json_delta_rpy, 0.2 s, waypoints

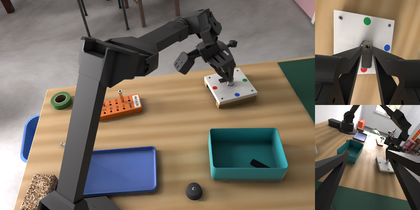R 289 -155 1016, -3 98 -22, 93 10 35, 66. L 454 76 859, -10 -38 -92, -96 -19 18, 17. Camera -118 275 1397, 68 1 -73, -8 -99 -9

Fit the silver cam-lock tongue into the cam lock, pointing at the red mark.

{"right": {"rotation": {"roll": 0.1, "pitch": -0.1, "yaw": 0.0}}, "left": {"position": {"x": -0.4, "y": 0.5, "z": -1.8}, "rotation": {"roll": 0.3, "pitch": 0.5, "yaw": -0.2}, "grip": 0.11}}
